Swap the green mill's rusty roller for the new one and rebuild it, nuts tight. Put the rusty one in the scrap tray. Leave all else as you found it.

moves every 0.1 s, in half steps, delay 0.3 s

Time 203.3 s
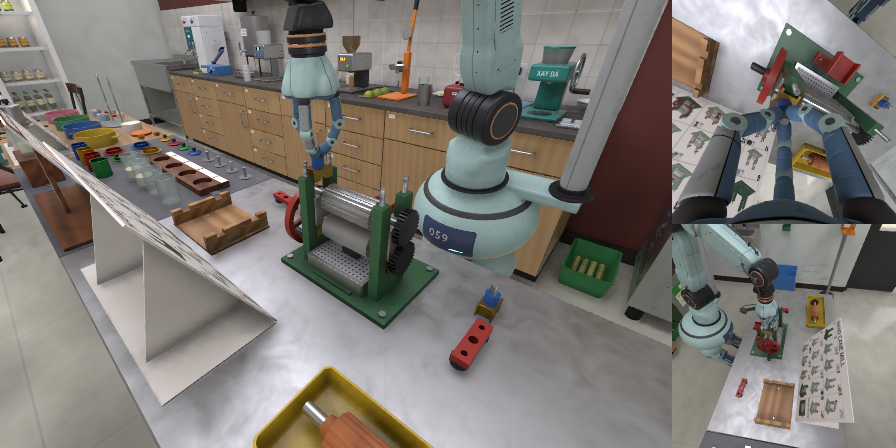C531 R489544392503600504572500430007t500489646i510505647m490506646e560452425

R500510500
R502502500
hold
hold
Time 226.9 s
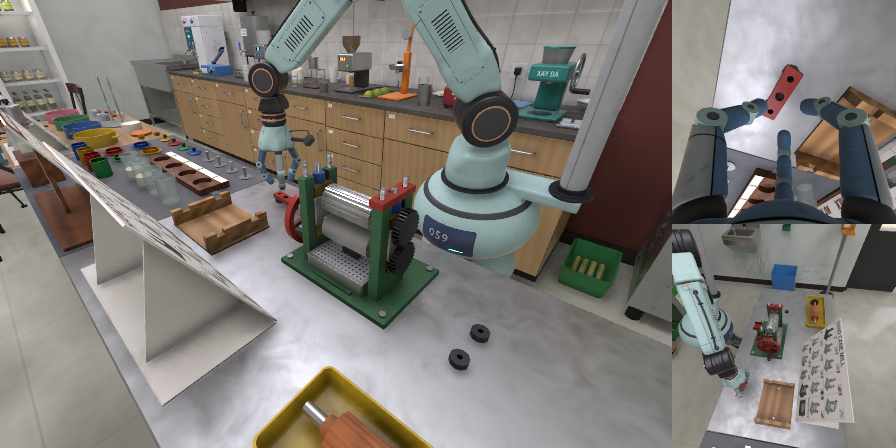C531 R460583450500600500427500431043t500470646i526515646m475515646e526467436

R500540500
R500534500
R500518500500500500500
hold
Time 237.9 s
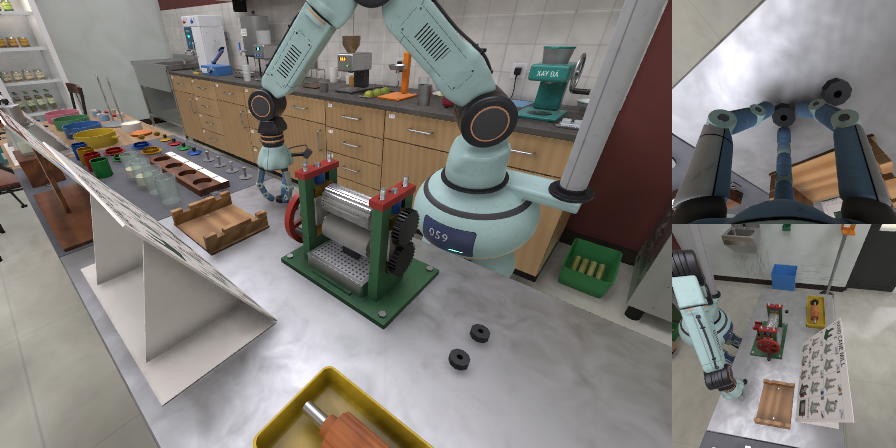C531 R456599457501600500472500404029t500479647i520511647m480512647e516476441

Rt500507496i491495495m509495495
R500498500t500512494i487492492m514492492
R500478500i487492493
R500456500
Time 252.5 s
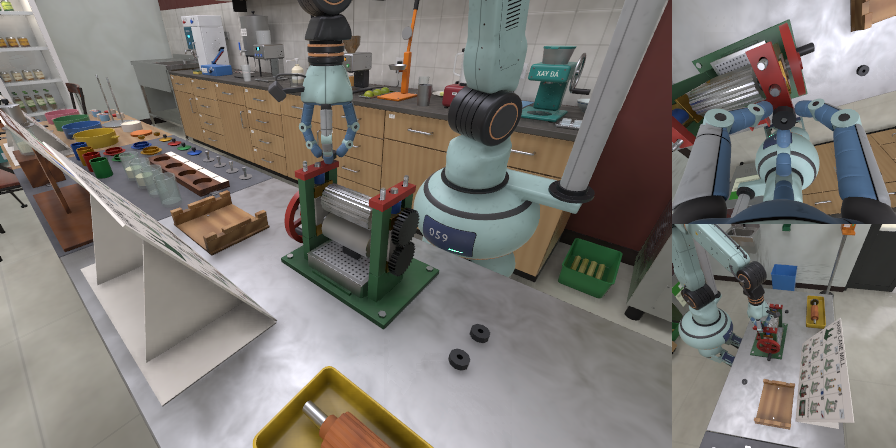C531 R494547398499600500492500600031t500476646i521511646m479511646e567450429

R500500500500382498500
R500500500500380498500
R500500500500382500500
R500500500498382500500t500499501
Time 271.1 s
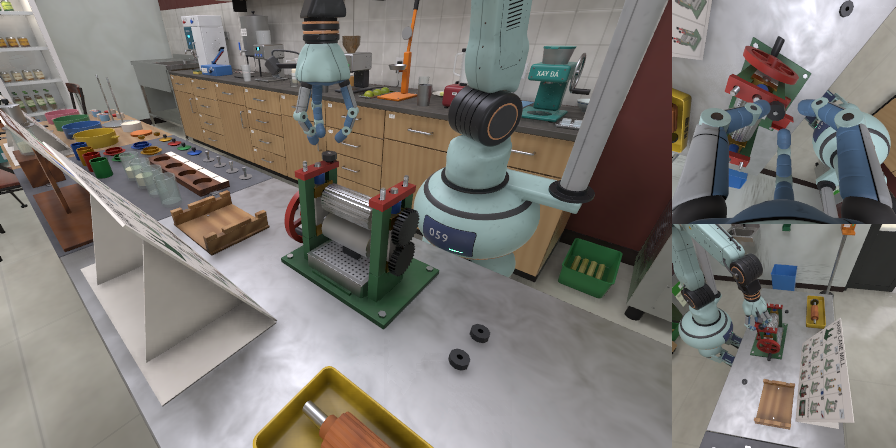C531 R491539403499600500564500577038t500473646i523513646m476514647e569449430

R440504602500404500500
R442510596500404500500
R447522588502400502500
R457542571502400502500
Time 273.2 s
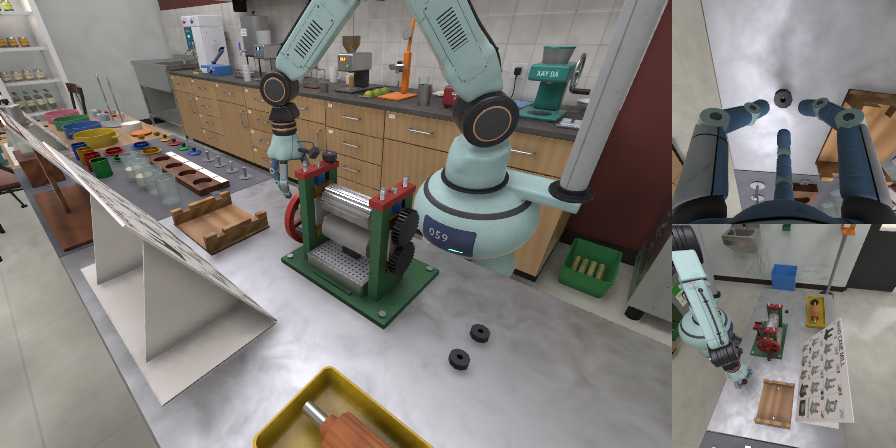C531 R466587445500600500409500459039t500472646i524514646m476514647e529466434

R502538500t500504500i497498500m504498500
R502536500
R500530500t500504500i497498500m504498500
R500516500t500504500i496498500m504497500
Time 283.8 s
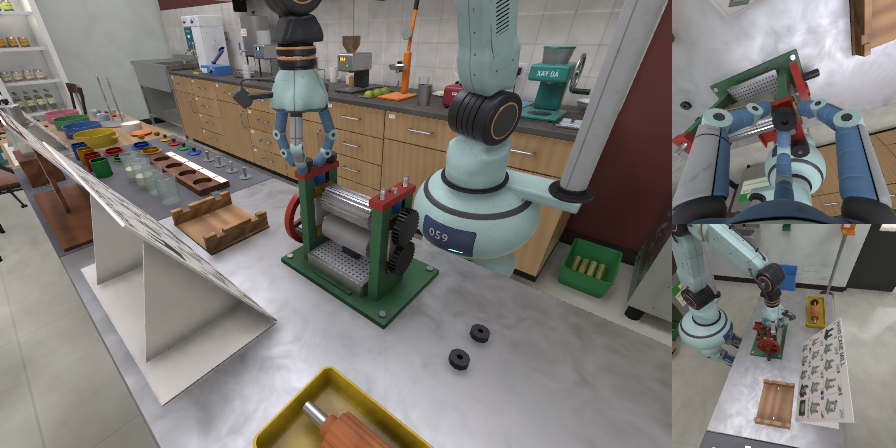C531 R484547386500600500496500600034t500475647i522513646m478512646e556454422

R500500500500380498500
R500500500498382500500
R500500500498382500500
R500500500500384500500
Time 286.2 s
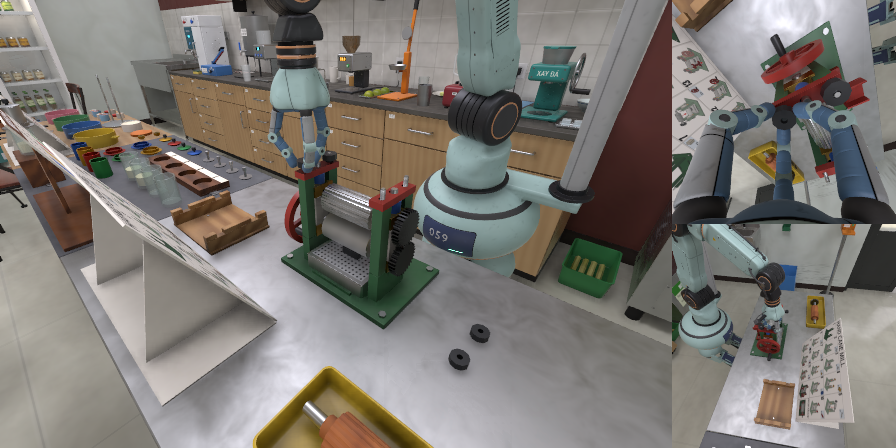C531 R484547386500600500598500478024t500480646i517510646m483509646e556454422

R500500500502618500500t500508497i488494495m510494495
R502500500502618500500t500509496i487494494m511493494
R502500500500620502500i486494493
R502500500500618502500m512494494
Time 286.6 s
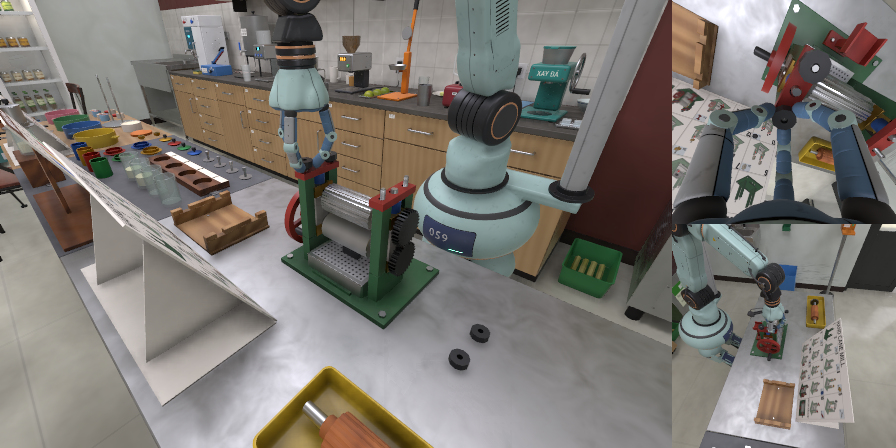C531 R484547386500600500561500421023t500480646i517509646m484509646e556454422

R500500500500618500500
R500500500500618500500i488493494
R500498498500618500500
R502500498500618500500
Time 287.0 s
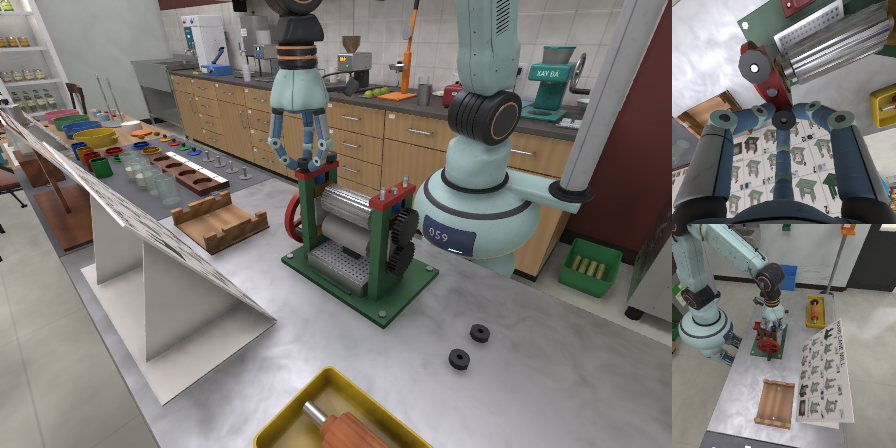C531 R484547386499600500476500403022t500480646i516510646m483508646e556454423

R500500498500620500500
R500498498500620500500
R500500498500618500500
R500500498500618500500
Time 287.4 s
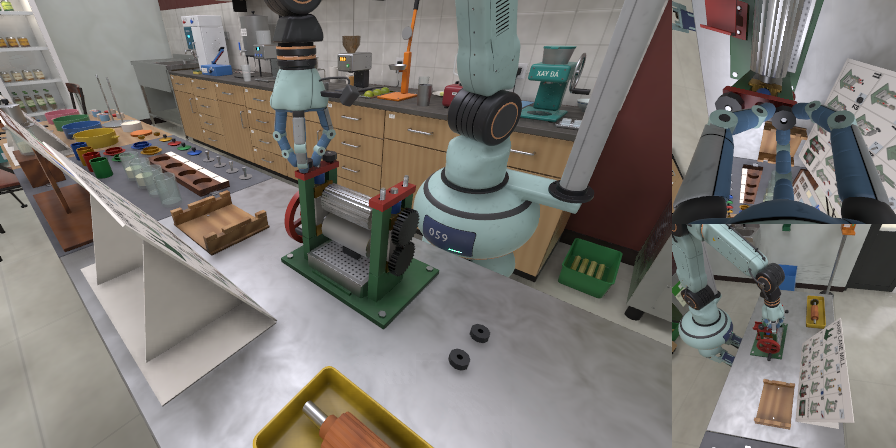C531 R484547386500600500409500458022t500481646i516510646m483509646e556454422

R500500498502620500500
R500500498502620500500
R500500498500618502500
R500500498500620502500
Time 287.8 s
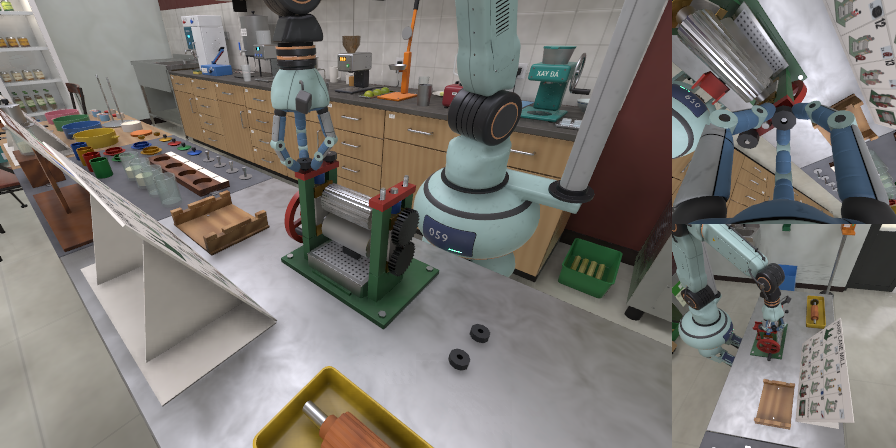C531 R484547386500600500411500546022t500481646i516510646m483509646e556454422

R498500498500620502500
R498500498500618500500
R498498498502618500500t500507498i490495496m510495496
R498500500502618500500t500502499i497498499m503498499
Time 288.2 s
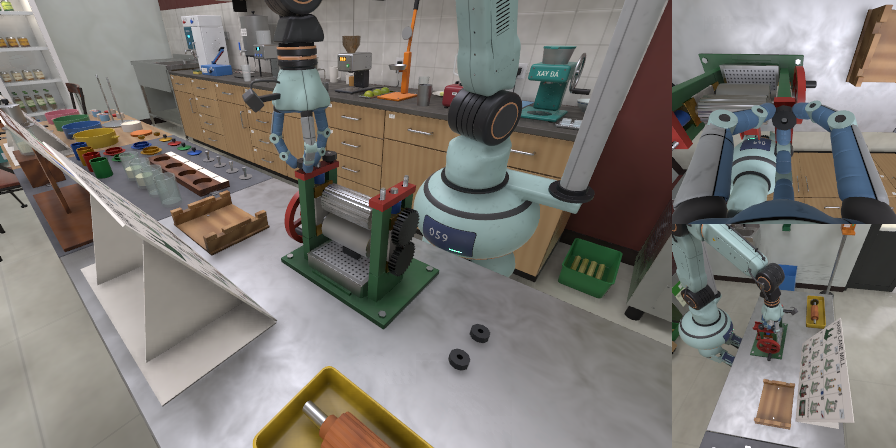C531 R484547386500600500481500598022t500481646i517510646m483509646e556454422

R500500500500604502500t500499500i501500500m499500500
R500500500500518500500t500496500i503501500m497501500
R498500500500430500500m497501500
R498500500500390500500
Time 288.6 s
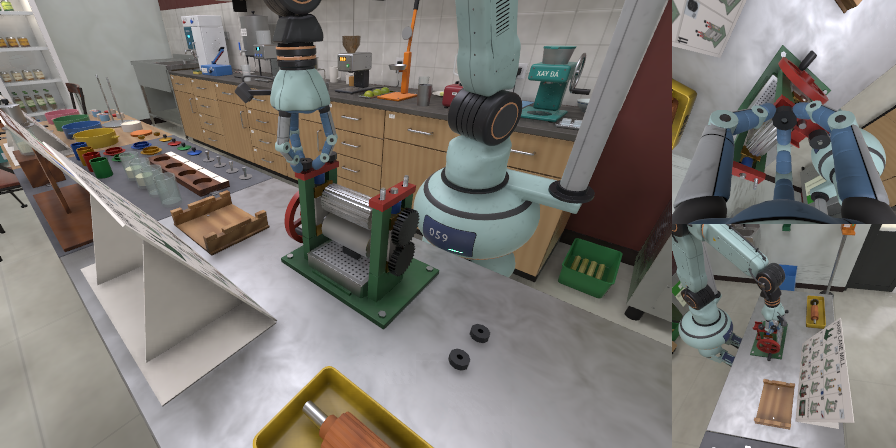C531 R484547386500600500563500578024t500480646i517510646m483510646e556454422

R500500500500382500500
R502500500500380498500t500499500i501501500m499501500
R500500500498380498500t500498500i502501500m499502500
R500500500498382500500m499502500
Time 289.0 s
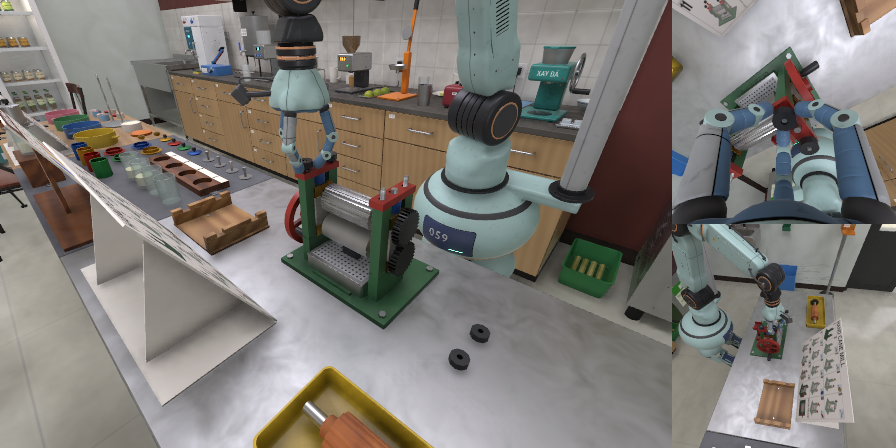C531 R484547386500600500519500598030t500477646i520511646m480511646e556454422

R500500500498380500500m499501500
R500500500500380500500
R500500500500382500500
R500500500500382500500
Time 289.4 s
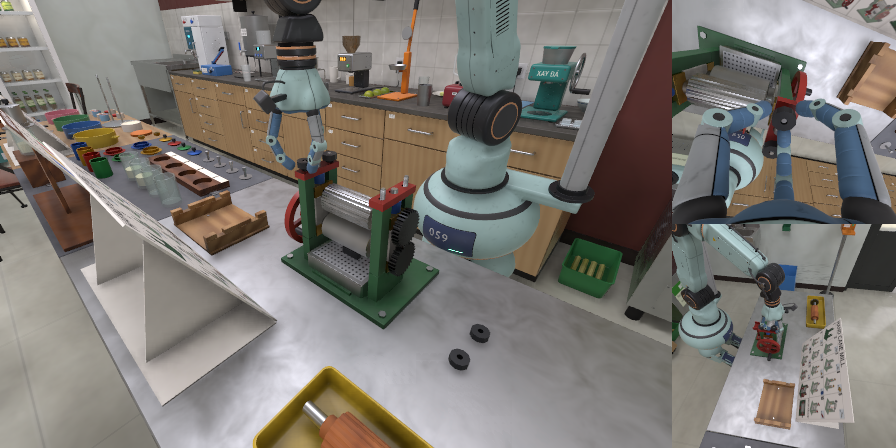C531 R484547386500600500435500576033t500475646i521512646m479512646e556454422

R500500500500380498500
R500500500500382498500
R500500500498382500500
R500500500498380500500
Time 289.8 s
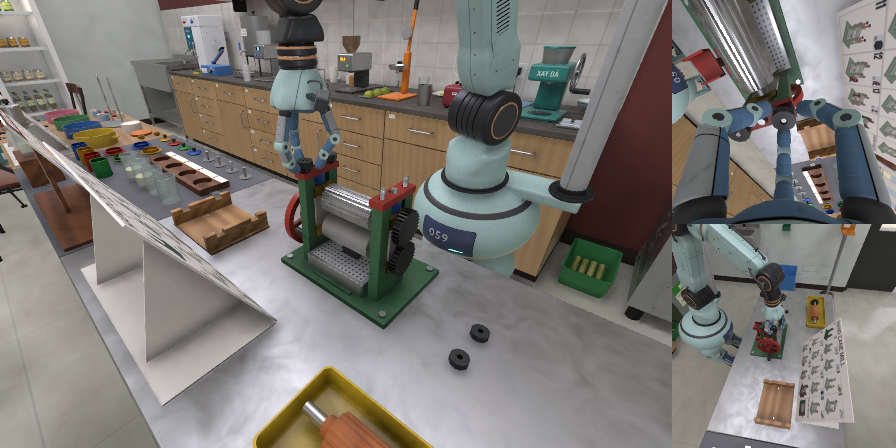C531 R484547386499600500400499496034t500475646i522512646m478512646e556454422

R500500500500382500500t500499501
R500500500500382500500
R500500500500382500500
R500500500500382500500
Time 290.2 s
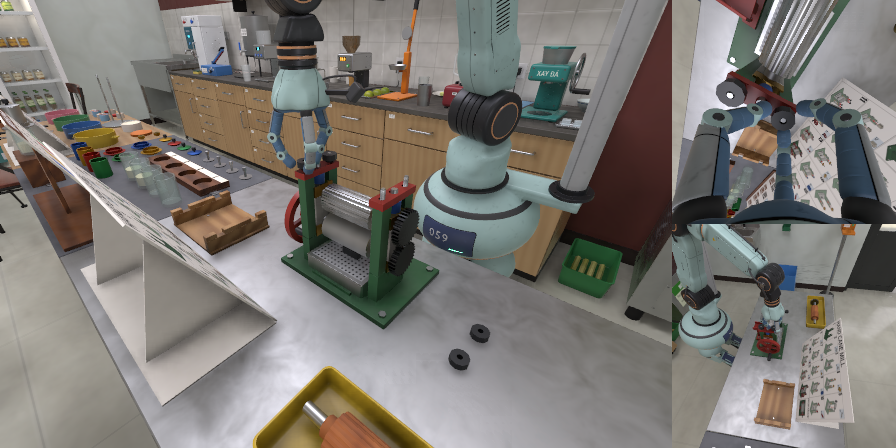C531 R484547386500600500441500419034t500476646i522512646m478512646e556454422

R500500500500382500500
R500500500500380498500
R500500500500382500500t500506500i496498500m504498500
R500500500500382500500
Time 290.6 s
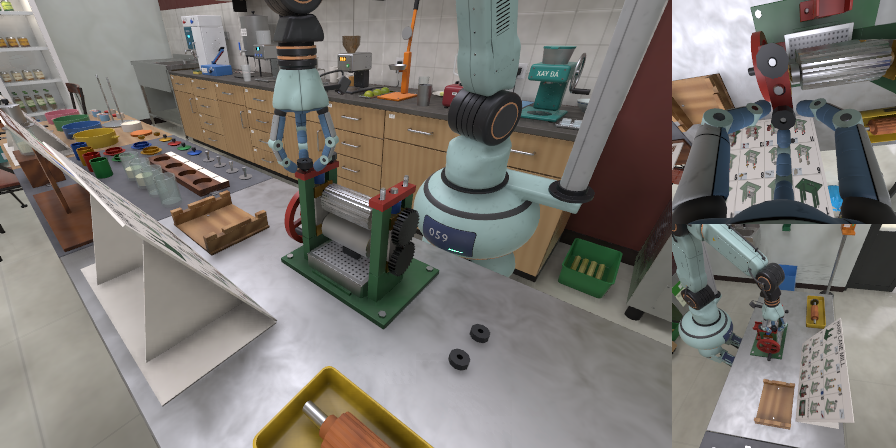C531 R484547386499600500526500403035t500474647i522512646m478512646e556454422

R500500500500390500500t500506499i496498500m504498500
R500500500500432500500t500506500i496498500m504498500
Rt500501500i500499500m504498500
Rt500502499i499499499m501499499
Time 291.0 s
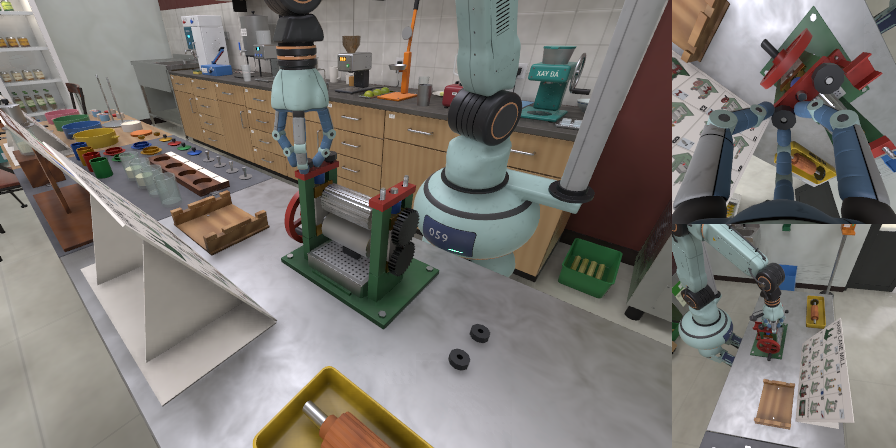C531 R484547386500600500591500460027t500479647i519511647m481511646e556454422

Rt500506497i493496497m506496497
R500500500500508500500t500510496i489494495m510495495
R500500500500550500500
R500500498500594500500t500509496
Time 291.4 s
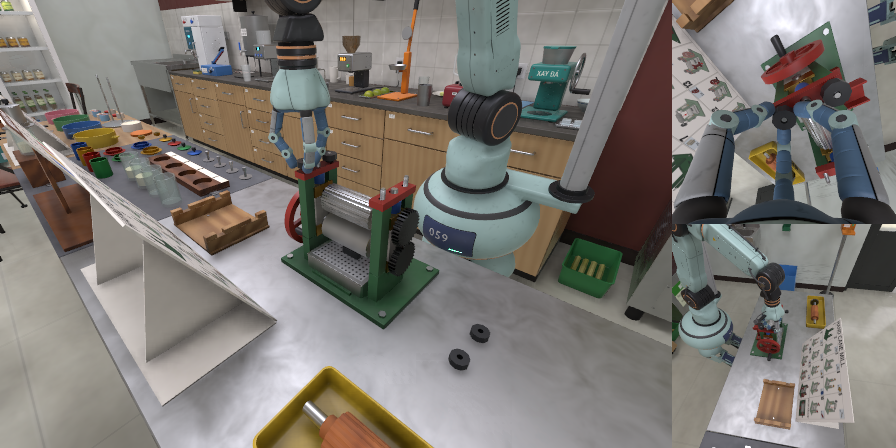C531 R484547386500600500598501479025t500479647i518511647m483510647e556454422

R500500498500614500500i489495495m509493495
R500498500500620500500t500510495i488495494m510492494
R500498500500618500500t500511495i486494494m511491494
R500500498500620500500
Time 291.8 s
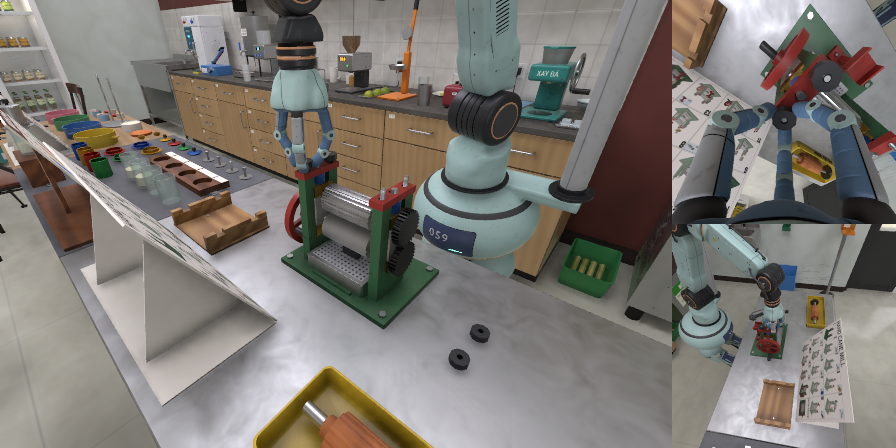C531 R484547386500600500577500436023t500481647i518509646m484510646e556454422

R500498498502620500500
R500498498502620500500i486495494
R500500498500618502500
R500500500500618502500
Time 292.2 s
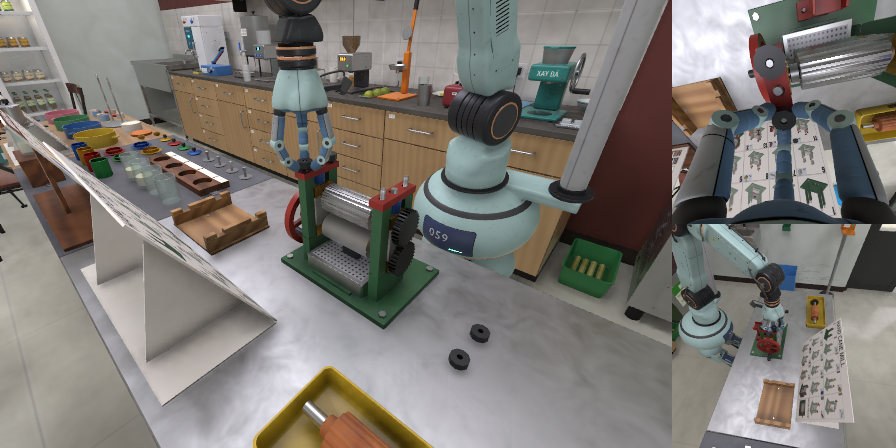C531 R484547386500600500498500400023t500481647i517509646m484509646e556454422

R500498500500620500500
R500498500500618500500
R500500500500620500500m513492493
R500500500500620500500
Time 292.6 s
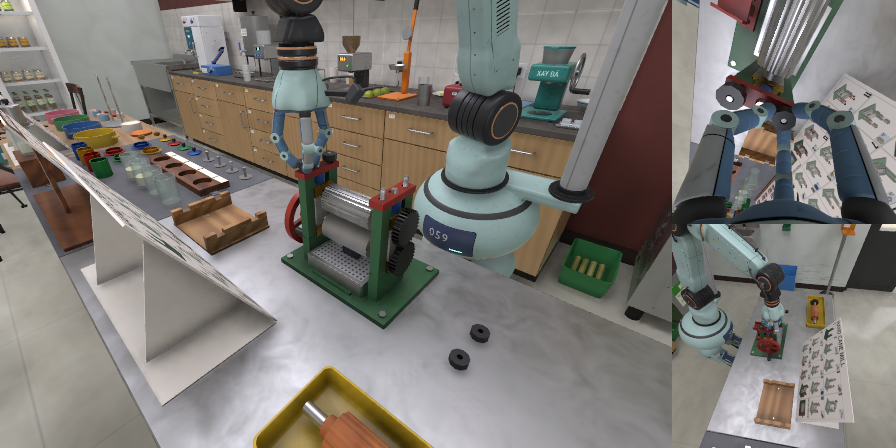C531 R484547386500600500421500439023t500481647i516509646m483509646e556454422

R500498500502620500500
R500498500502618500500
R500500500500620502500
R500500500500618502500
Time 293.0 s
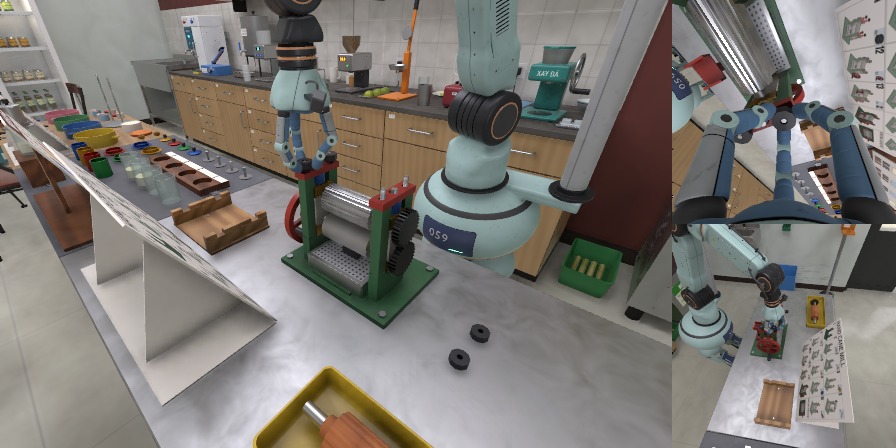C531 R484547386500600500403500524023t500481647i516510646m483509646e556454422

R500498500500618500500
R500498500500618500500
R500498500502618500500
R500498500502618500500t500509497i490496496m510493495
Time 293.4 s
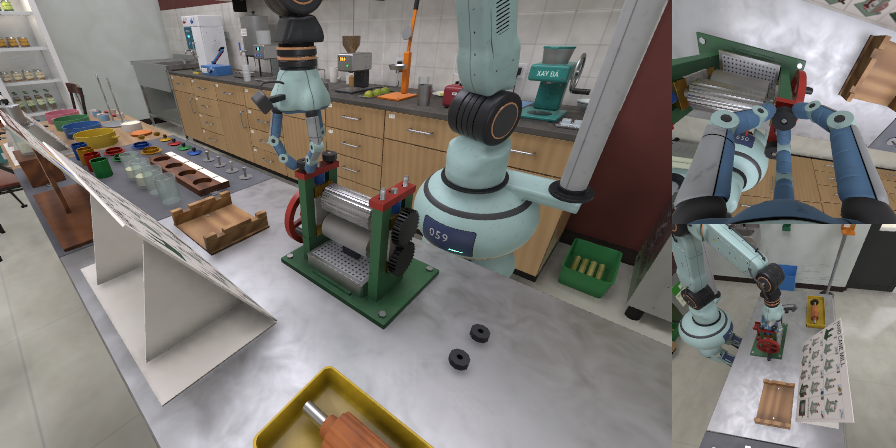C531 R484547386500600500459500591023t500481647i517510646m483510646e556454422

R500500500500620500500t500503499i496499499m503498499
R502500500500602502500t500499500i501500500m499500500
R502500500500520500500t500497500i502501500m497501500
R500500498500430500500t500495500i504503500m496502500
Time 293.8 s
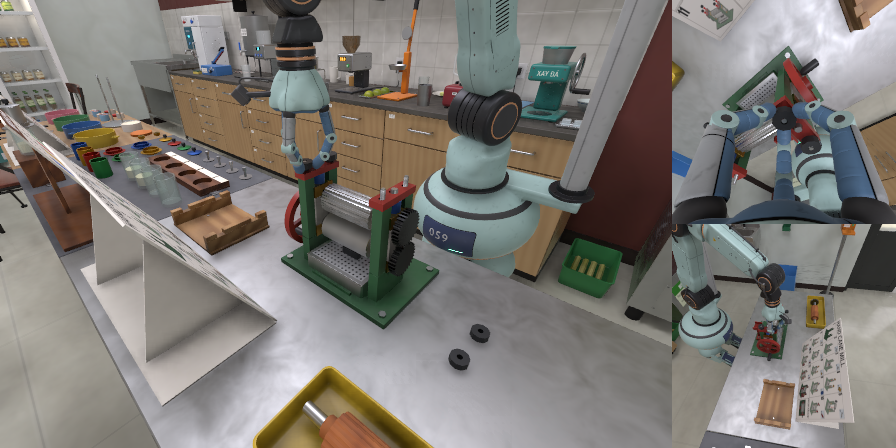C531 R484547386500600500545500589023t500481647i517510647m483510646e556454422

R500500498500390500500
R500500500500382500500
R500500502500380498500
R500500500500382498500m499501500
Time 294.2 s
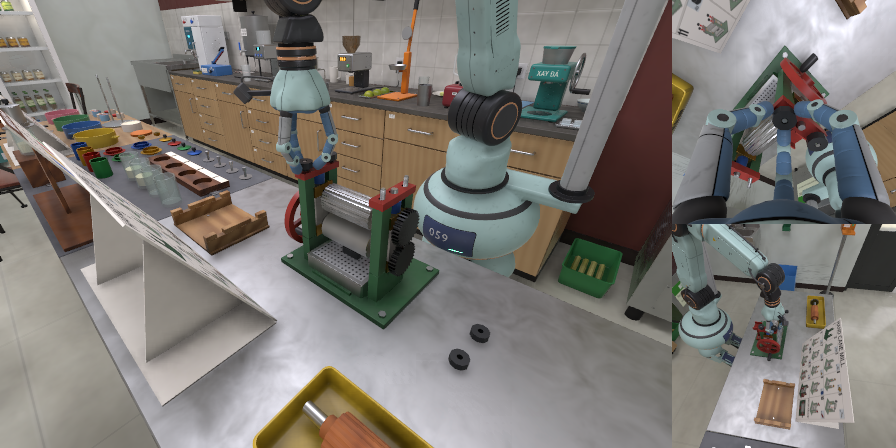C531 R484547386500600500540500591031t500476647i520512647m480511647e556454422

R500500500498380500500
R500500500498380500500
R500500500500382500500
R500500500500382500500
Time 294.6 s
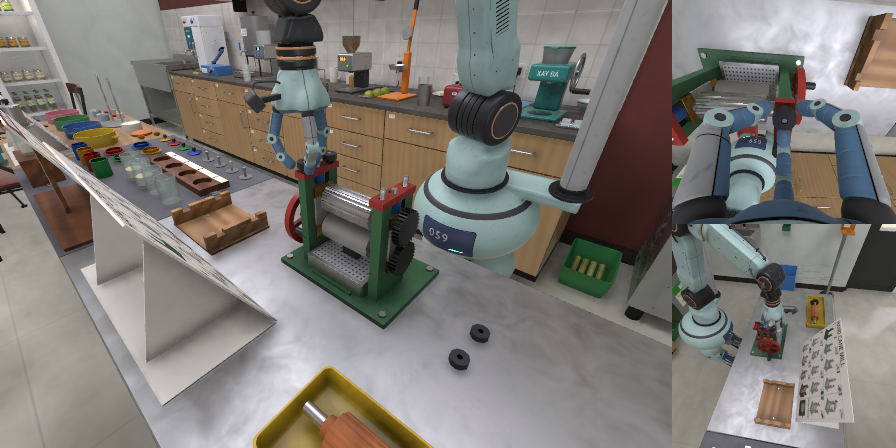C531 R484547386500600501453499588034t500475647i522513647m479512647e556454422

R500500500500382498500
R500500500500380498500
R500500500498384500500
R500500500498382500500
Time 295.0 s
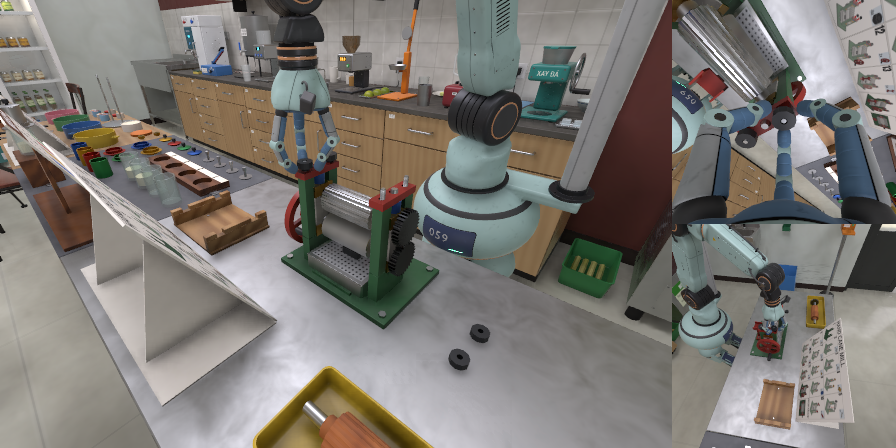C531 R484547386499600500402499518034t500475647i522513647m478513647e556454422

R500498500500382500500
R498500500500380500500
R500500502500382498500t500498500
R500500502500380498500
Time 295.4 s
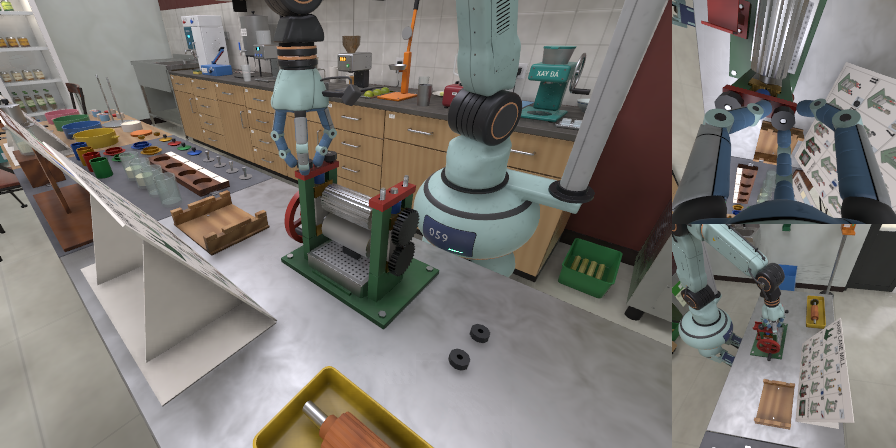C531 R484547386499600500424499435034t500476647i522513647m478513647e556454423

R500500500500380500500
R500500500500380500500
R500500500500380500500
R500500500498382500500t500505500i495497500m504497500
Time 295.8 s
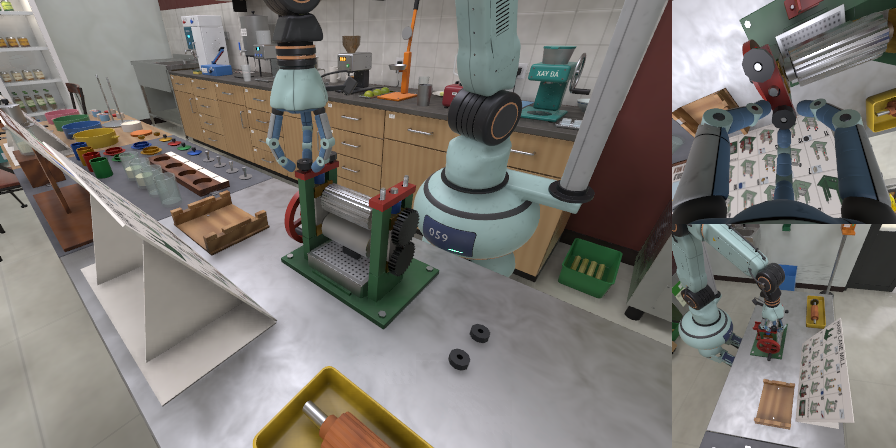C531 R484547386500600500503500400035t500474647i522513647m478513647e556454422

R500500500498382500500
R500500500500388500500t500505500i495497500m505497500
R500500500500432500500t500505500i495497500m505497500
R500500500500474500500t500505500i499499500m501500500
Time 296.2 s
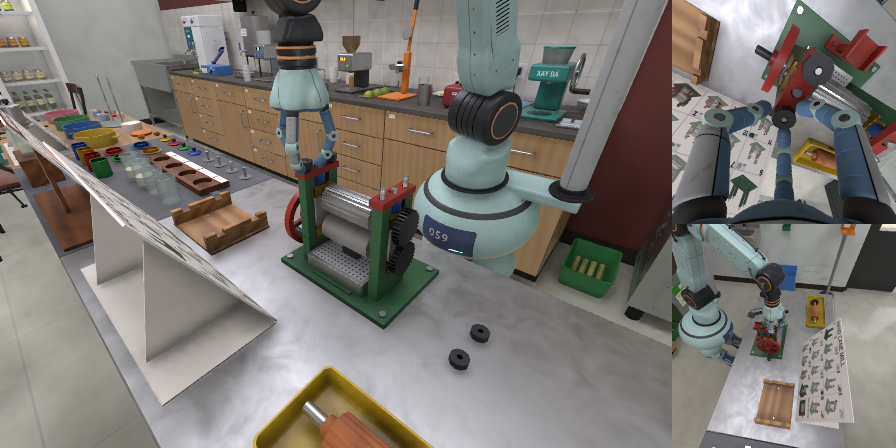C531 R484547386500600500581500441031t500477647i520512647m480512647e556454422

R500500500t500503499i496496498m504498498
Rt500506496i491493494m509495495
R500500500500510500500t500510495i486490492m515492493
R500500500500550500500t500511495i486489492m515492493
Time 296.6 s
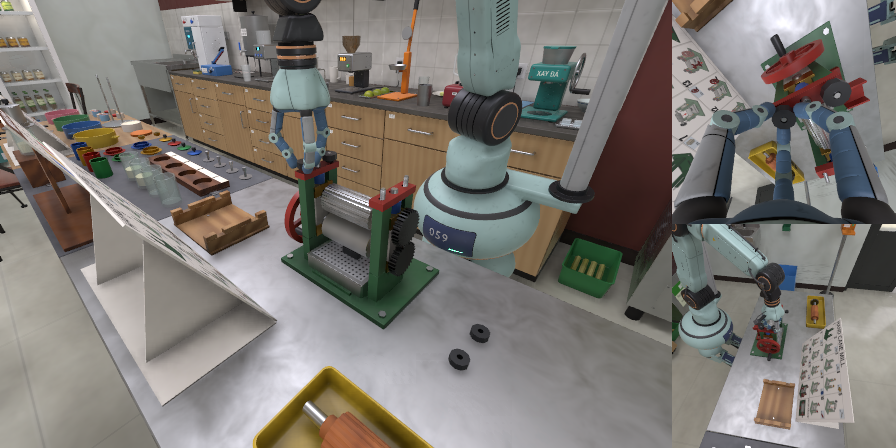C531 R484547386500600500598500479025t500480648i517512648m482510648e556454422

R500498500500594500500i486490492
R500498500500616500500t500510496i487492493m511493494
R500498500502620500500t500511495i486491492m512492493
R500498500502618500500
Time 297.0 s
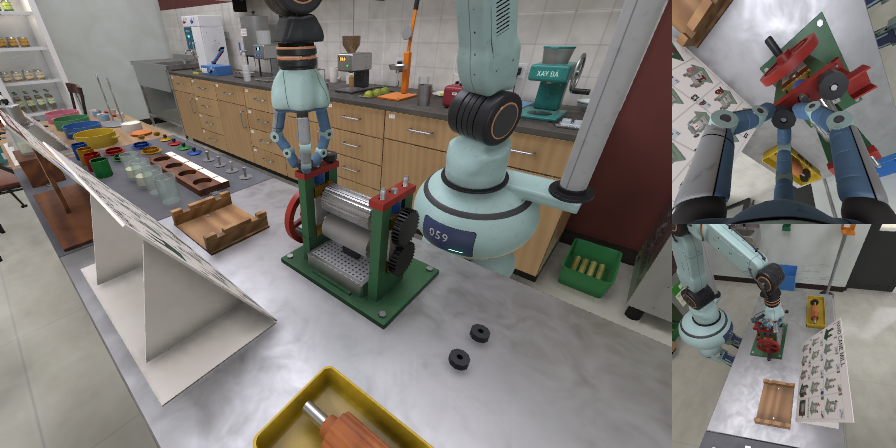C531 R484547386500600500589500455022t500481646i516510647m484510646e556454422

R500500500500618500500
R500498500500620500500
R500498500500620500500
R502500500502618500500
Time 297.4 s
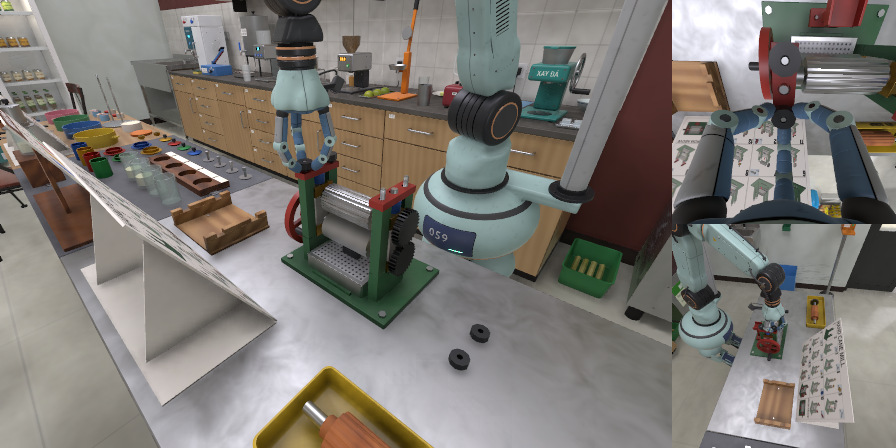C531 R484547386500600500521500402022t500480646i516510647m484510646e556454422

R502498500502618500500
R502498500500618500500
R502498500500616502500
R502498500500620502500
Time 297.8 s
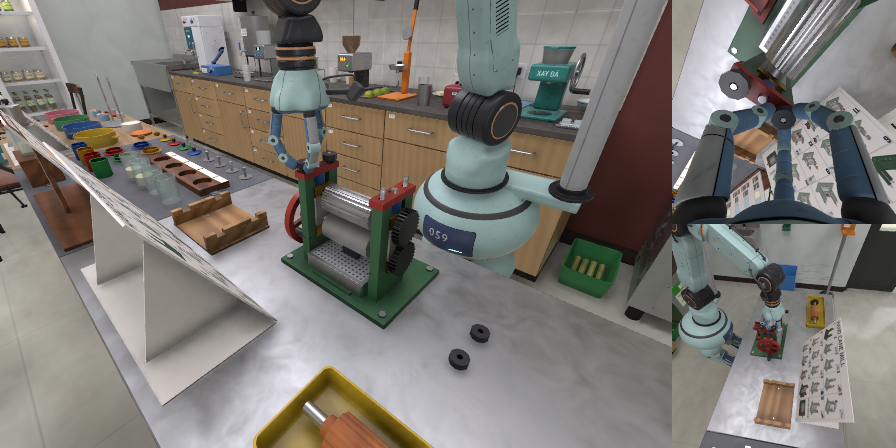C531 R484547386500600501436500423022t500480646i516510646m484510646e556454422

R502498498500620500500i486492493m512491493
R500498498500620500500
R500498498500618500500
R500498498500618500500
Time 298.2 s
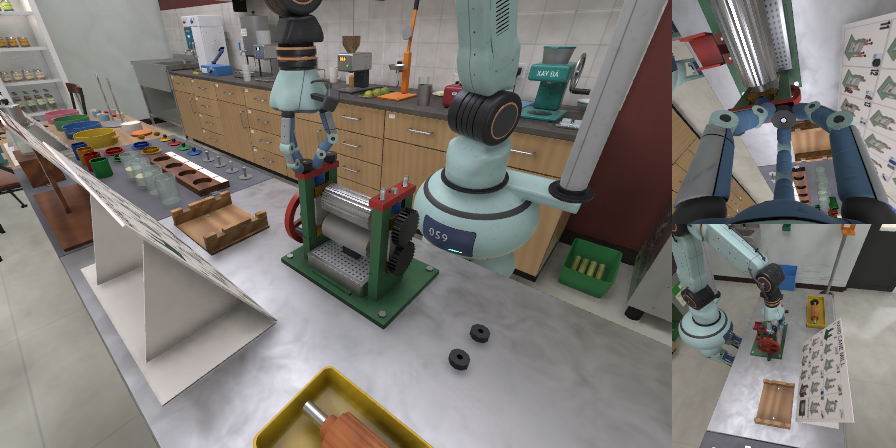C531 R484547386499600500400499502022t500481646i516510646m484510646e556454422

R500498498502618500500i488490493m513491493
R500498498502620500500
R500498498500618502500
R500498498500620502500
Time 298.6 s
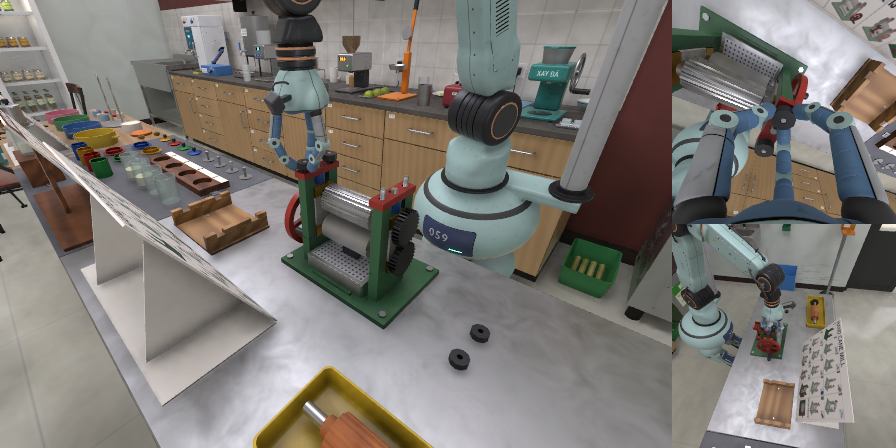C531 R484547386500600500440500580022t500481646i515511646m483509646e556454422

R500498498500620502500t500508497i490493495m510493495
R500498498502618500500t500503499i496498499m503497499
R500498498502608500500t500499500i501501500m499500500
R498500498500568500500t500497500i502502500m497501500
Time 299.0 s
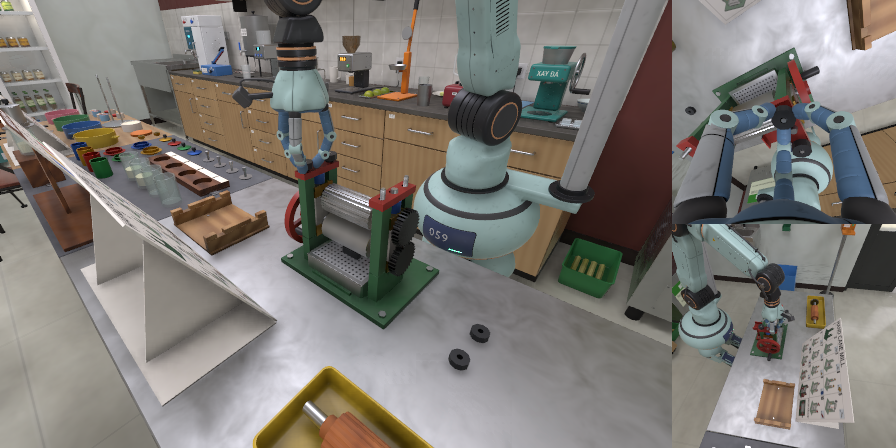C531 R484547386500600500525500597022t500481646i516510647m483510646e556454422

R500500500500524500500t500495499i503502499m496502499
R500500500t500496500
Ri503501500
R500500500500492500500m498501500
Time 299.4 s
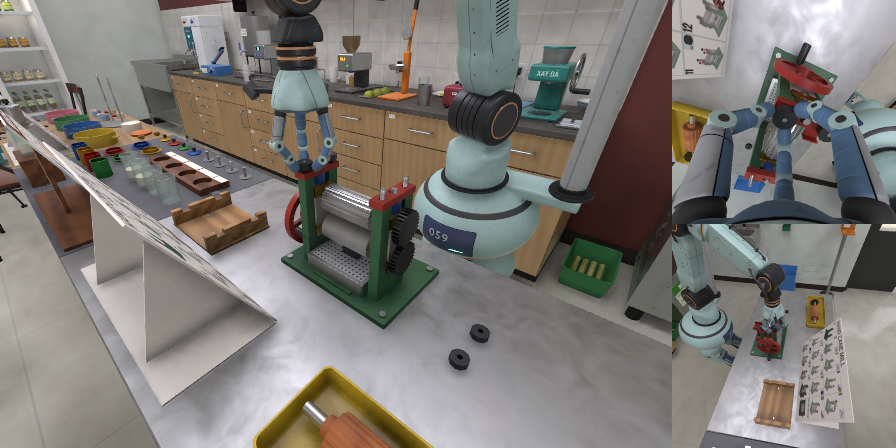C531 R484547386500600500578500563028t500478646i518512647m481511647e556454422

R500500500500452500500i502500500
R500500500498408500500
R500500500498390500500
R500500500500386500500
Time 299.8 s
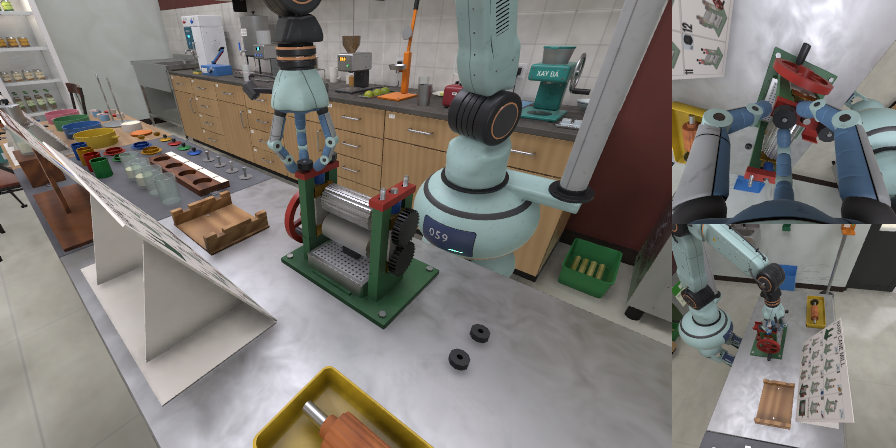C531 R484547386500600500573500568034t500475646i521513647m478512646e556454422

R500500500500384500500
R500500500498386500500
R500500500498386500500
R500500500500386500500m500501501
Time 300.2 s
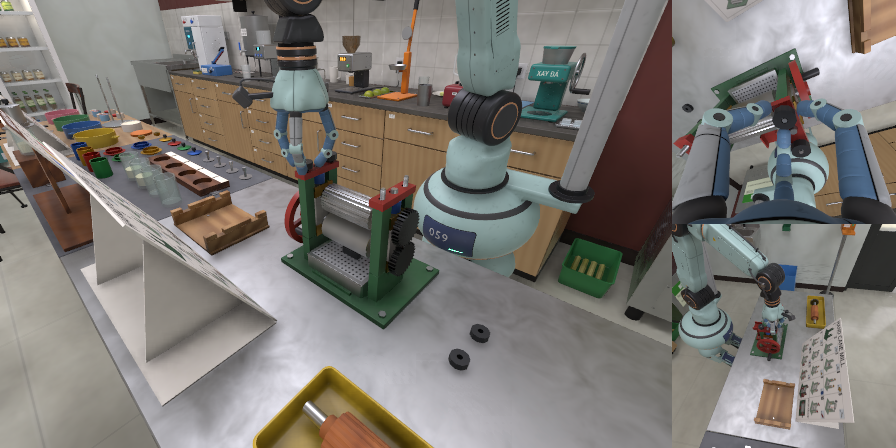C531 R484547386500600500499500600035t500475646i522513647m478513646e556454422

R500500500500386500500
R500500500500386498500
R500500500500388498500
R500500500500386500500
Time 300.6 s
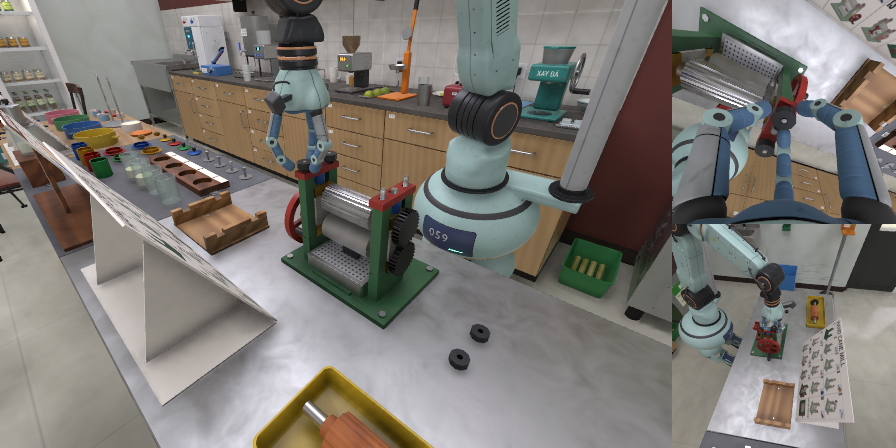C531 R484547386499600500423499564035t500475646i522513647m478513647e556454422

R500500500498384500500
R500498500500386500500
R500500500500384500500
R500500500500384498500
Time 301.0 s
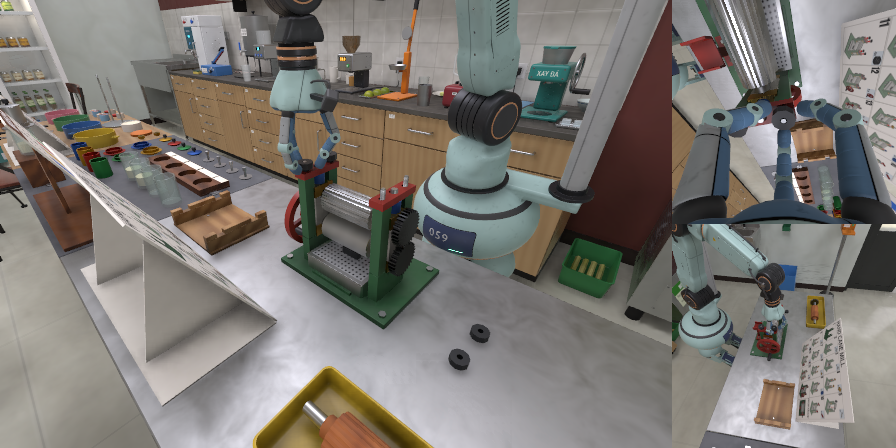C531 R484547386499600500401500483035t500475646i522513647m478513647e556454422

R500500502500384498500t500499500
R500500500500386500500t500498501
R500500500498384500500t500499500
R500500500500386500500
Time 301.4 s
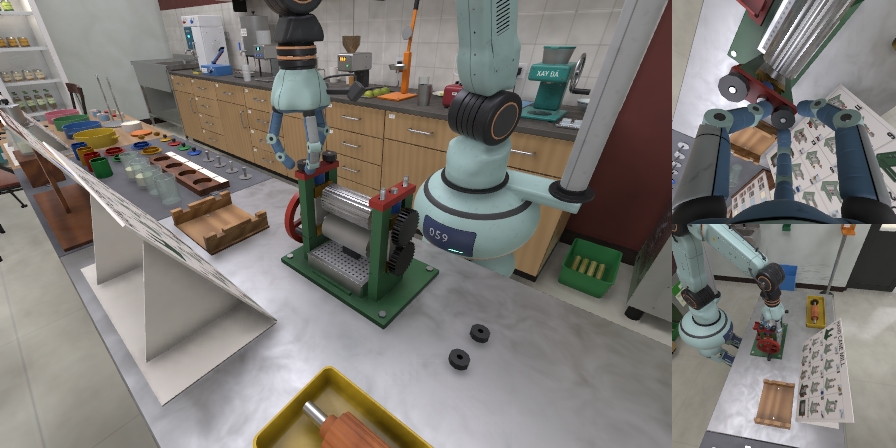C531 R484547386500600500450500414034t500476646i522513647m478513647e556454422

R500500500500386500500
R500500500500384500500
R500500500500384500500
R500500500500386500500t500504500i496497500m505497500
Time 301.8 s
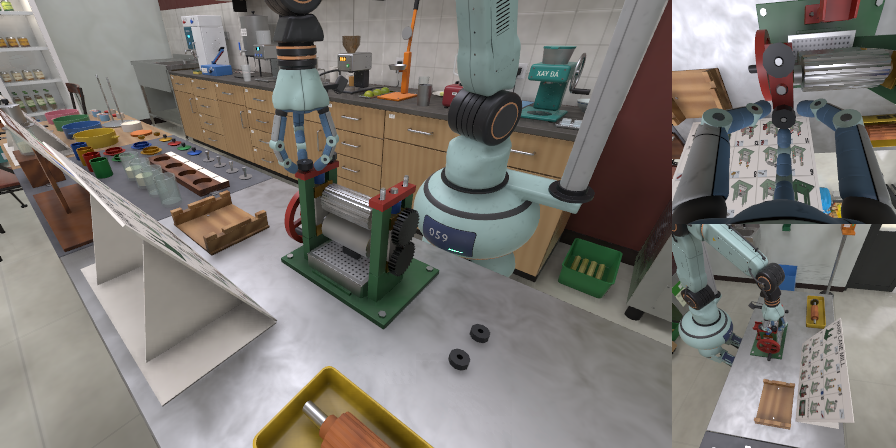C531 R484547386499600500533500406035t500475646i522513647m478513647e556454422

R500500500500386498500
R500500500500394498500t500504500i496497500m505497499
R500500500498434500500t500504500i496498500m505497499
R500500500498476500500t500504500i499500500m501499500
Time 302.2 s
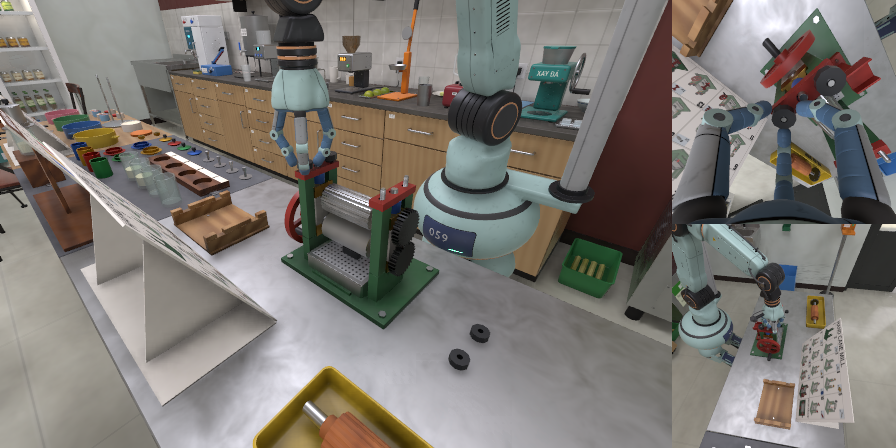C531 R484547386500600500594501465031t500477646i520512647m480512647e556454422

R500500500500496500500t500501500i498498499m501499500
Rt500508496i489492494m511494494
R500500500500508500500t500515492i479486487m521488487
R500500500500548500500t500521488i474483482m526485482
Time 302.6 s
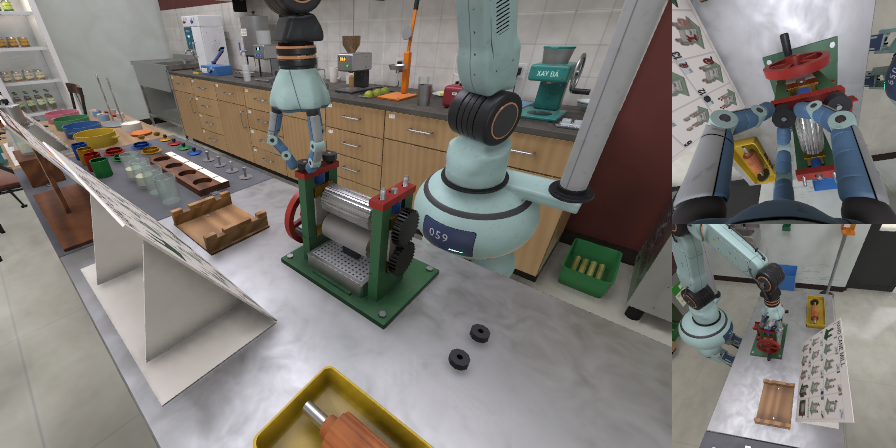C531 R484547386500600500600500505025t500480647i518511647m482510647e556454422

R498498500500592502500t500520489i475484483m525486483
R498498500502612502500m524485484
R500498500502616500500t500519490
R500498500500616500500m523484484
